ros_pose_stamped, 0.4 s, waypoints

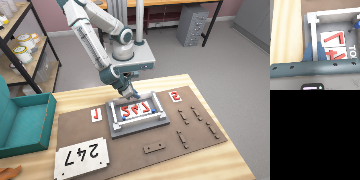R 473 18 89, -4 57 -82, 100 8 0, 12. Base. Camera 953 -95 702, -64 13 -76, 20 98 0
pose: {position: {x: 0.4727, y: 0.0178, z: 0.0891}, orientation: {x: -0.648, y: -0.701, z: -0.203, w: 0.219}}
gripper: {position: 0.0115}
base: {forward: 0.0000, left: 0.0000, turn_left: 0.000}

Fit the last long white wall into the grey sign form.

pose: {position: {x: 0.4726, y: 0.0177, z: 0.0821}, orientation: {x: -0.648, y: -0.700, z: -0.204, w: 0.218}}
gripper: {position: 0.0000}
